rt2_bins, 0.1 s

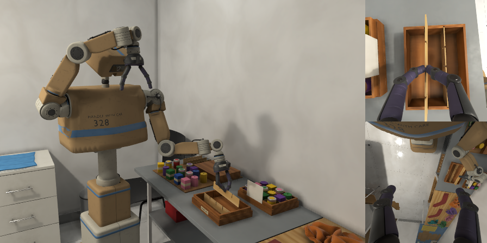R 238 57 649, 14 0 -99, 0 100 0, 126, tips 0 -74 146, 0 74 147. L 439 463 108, 40 -6 -91, -17 -99 0, 0, tips 0 5 145, 0 -7 146. Base. Camera 1473 -618 781, -78 59 -21, 61 80 1

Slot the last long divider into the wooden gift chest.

0 128 128 128 128 128 128 0 128 128 128 128 128 128 128 128 127 131 129 130 255 128 128 128 128 128 128 128 128 128
